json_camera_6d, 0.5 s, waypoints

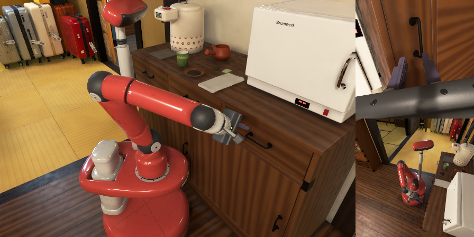R 231 50 879, 71 23 67, -38 92 8, 28. Camera 655, -2 -83 -55
{"arm": {"position": [0.231, 0.050, 0.879], "rotation": [0.596, 0.307, -0.742, -0.379, 0.922, 0.078], "gripper": 0.028}}

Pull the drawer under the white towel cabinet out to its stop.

{"arm": {"position": [0.256, 0.084, 0.908], "rotation": [0.466, 0.417, -0.781, -0.316, 0.902, 0.293], "gripper": 0.028}}
